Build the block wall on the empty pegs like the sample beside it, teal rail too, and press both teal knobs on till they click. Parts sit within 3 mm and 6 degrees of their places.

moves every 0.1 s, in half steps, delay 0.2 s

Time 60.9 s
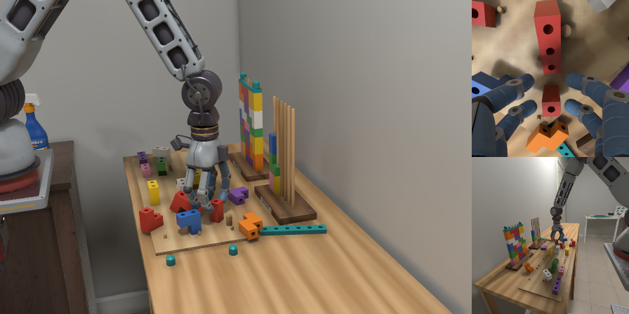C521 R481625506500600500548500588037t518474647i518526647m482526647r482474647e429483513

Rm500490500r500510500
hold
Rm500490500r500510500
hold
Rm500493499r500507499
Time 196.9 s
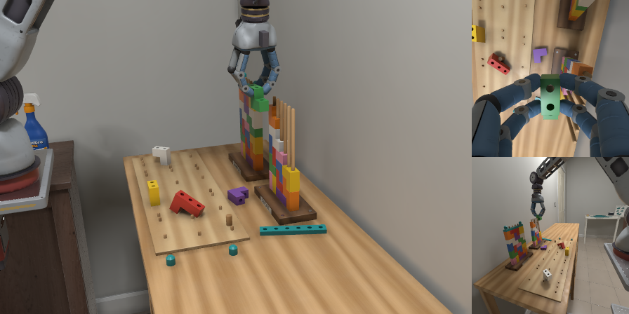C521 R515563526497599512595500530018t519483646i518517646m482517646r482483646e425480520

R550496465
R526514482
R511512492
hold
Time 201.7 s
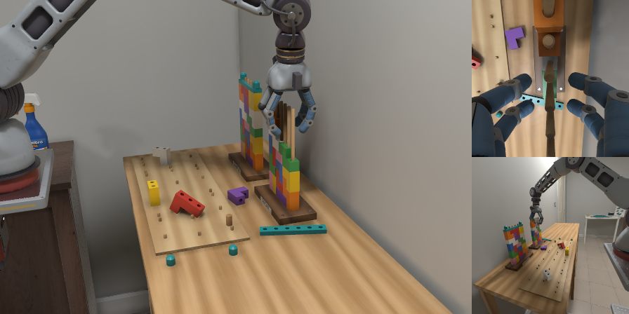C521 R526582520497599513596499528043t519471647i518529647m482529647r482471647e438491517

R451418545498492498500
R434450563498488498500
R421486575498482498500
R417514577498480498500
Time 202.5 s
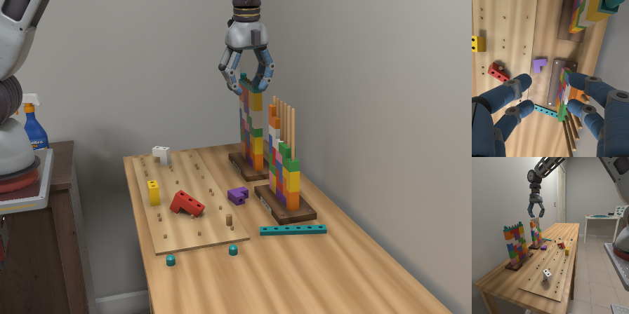C521 R499571545498600509587497550043t519471647i518529647m482529647r482471647e414473527

R421544575498472498500
R419544573498470498500
R419544573496470497500
R419544575496472499500
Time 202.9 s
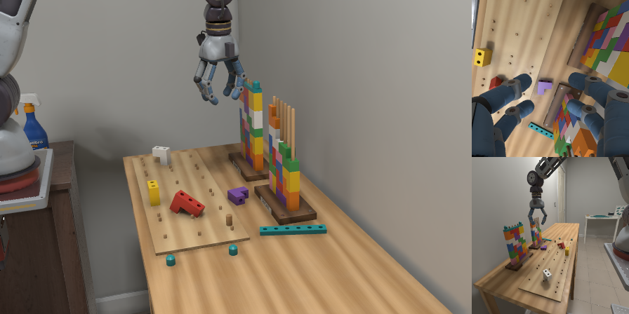C521 R484578558498600507577497564043t519471647i518529647m482529647r482471647e406469533

R419544577498472498500
R421544575498472498500
R419544575498472498500
R419544575496474499500
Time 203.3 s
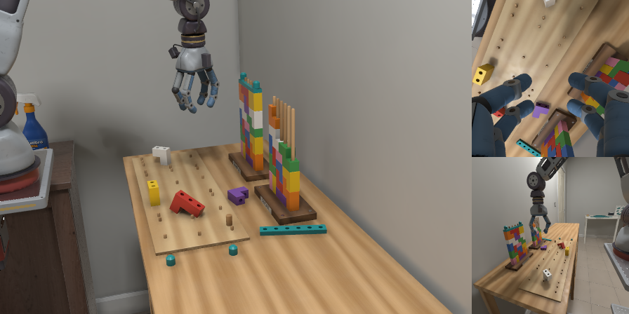C521 R468587573499600504562497578043t519471647i518529647m482529647r482471647e400468539

R419546573496474501500
R421546573498476500500
R424554570498478500500
R432566565498480498500
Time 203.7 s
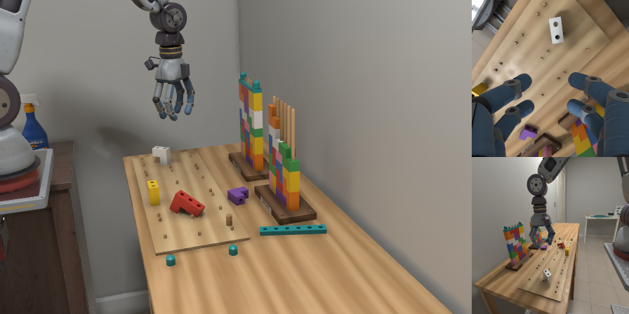C521 R452596587499600501547499588043t519471647i518529647m482529647r482471647e397468547

R448572549498484500500
R471564526
R489544509
R498520502502500500500
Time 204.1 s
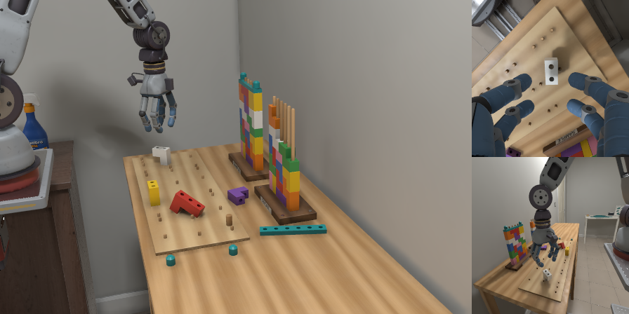C521 R441609597500600499538501593043t519471647i518529647m482529647r482471647e399472557

R500504500
hold
hold
R504514497t500502500i500498500m500498500r500502500
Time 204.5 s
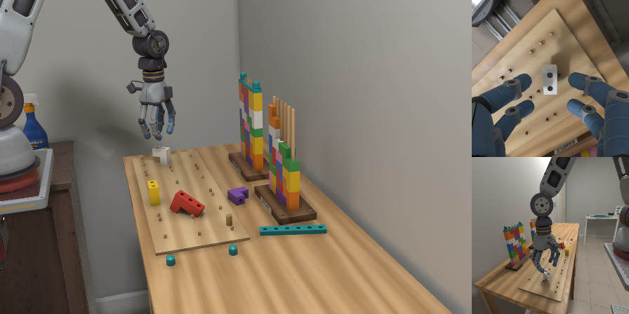C521 R441612597500600500537500593043t519471647i518529647m482529647r482471647e400473558

R508532497t500503499i500496499m500497499r500504499
R506552497t500507499i500490498m500491498r500510498
R502558498t500501500i500498500m500499500r500501500
R500548498t500504499i500494499m500494499r500506499
R500528500t500498501i500503501m500503501r500497501
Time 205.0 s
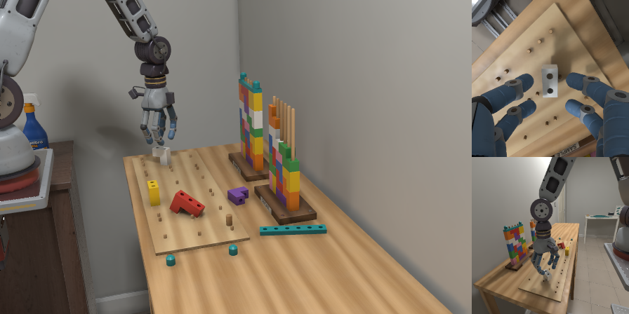C521 R442621597500600500538500593031t519476646i518523646m482523646r482477646e406478563

R500510500
hold
R500500500t500499500
hold
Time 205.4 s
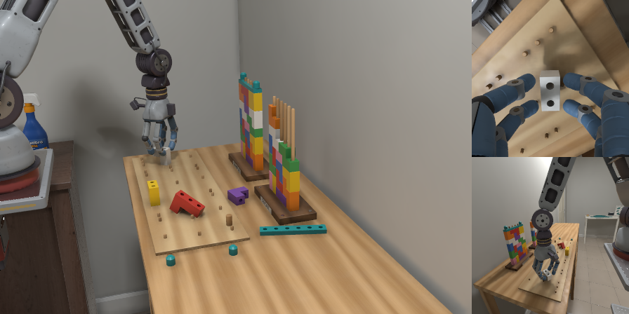C521 R442624597500600500537500593034t519474647i518525647m482525646r482475647e408480564

hold
Rt500504500i500496500m500497500r500504500
Rt500505500i500495500m500495500r500505500
Rt500505500i500495500r500505500
Rt500505500i500495500m500495500r500505500
Rt500505500i500495500m500495500r500505500
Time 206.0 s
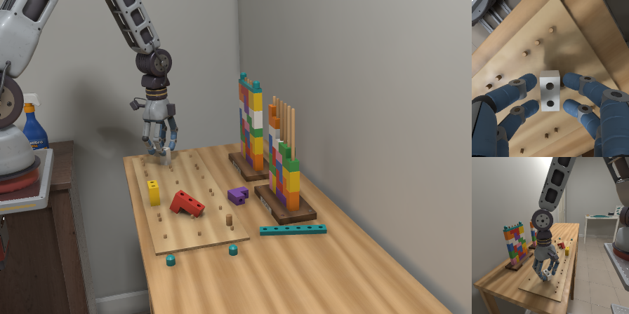C521 R442624597500600500537500593027t519479647i518521647m482522646r482479647e408480564

Rt500505500i500495500m500495500r500505500
Rt500501500i500499500m500495500r500505500
Rt500503498i500495498m500496498r500505498
Rt500508497i500488496m500490496r500511496
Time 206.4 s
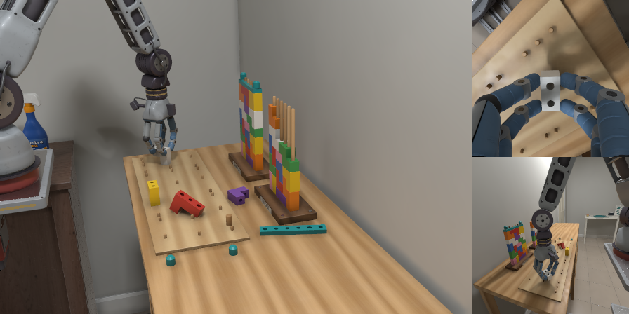C521 R442624597500600500537500593021t519482647i518519647m482519647r482482647e407480564

Rt500512495i500483493m500484493r500516493
R500488500t500512496i500482493m500484494r500517493
R500468500i500483493
R505438495
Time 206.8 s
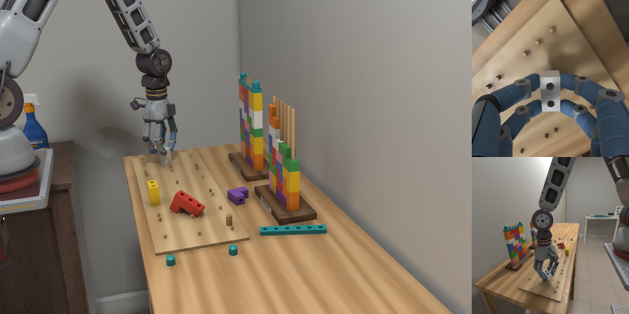C521 R442624597500600500537500593018t519483646i518517646m482518646r482484646e407479564

R514412486m500484494
R529402472500506500500
R543408458500512500500
R555422444500518500500
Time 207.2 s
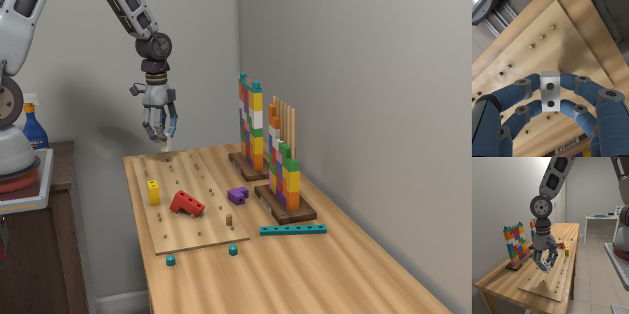C521 R445608594500600500539500592018t519483646i518517646m482517646r482484646e400472555

R564432435500522500500
R570442430500524500500
R573450428498526500500
R575456428498528500500
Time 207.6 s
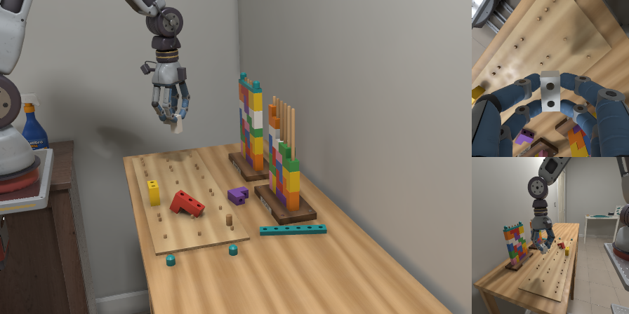C521 R457594582500600501551499586018t519483647i518517646m482517646r482484646e398468544

R577458427498530500500
R577458425500530500500
R575458426500532498500
R575460426500532498500
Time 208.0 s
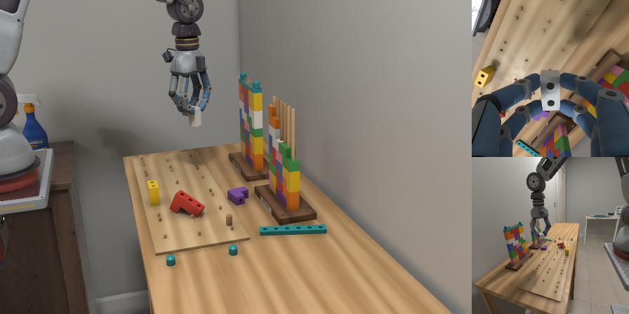C521 R472585568500600500567500574018t519483647i518517646m482517646r482484646e401468538

R575460426498532500500
R577460423498530500500
R575458426498530498500
R575458426500530498500
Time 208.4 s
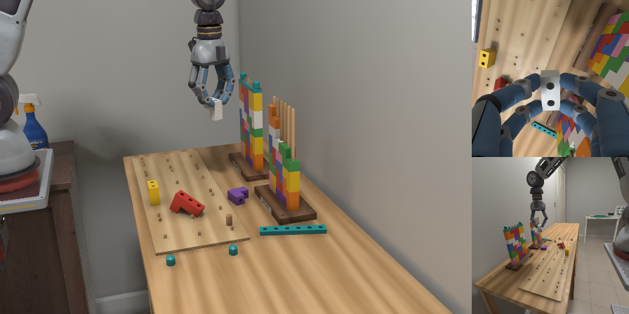C521 R489576551500600500583500555018t519483647i518517646m482517646r482484646e407470532

R575458426500528500500
R577460425500526500500
R577460425500524500500
R575460426500522498500
